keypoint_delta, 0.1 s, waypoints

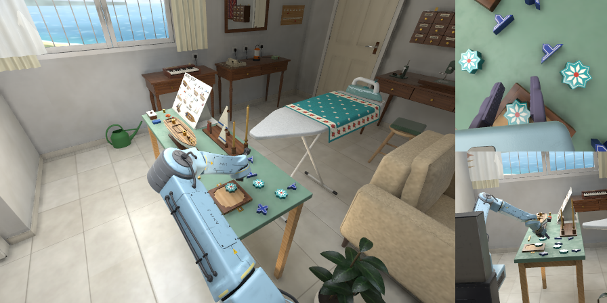R 66 658 758, 13 75 65, 98 -2 -18, 44. Base. Camera 723, 0 58 82, 100 0 0

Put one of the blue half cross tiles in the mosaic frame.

R518497545533501494472503504 B500500500
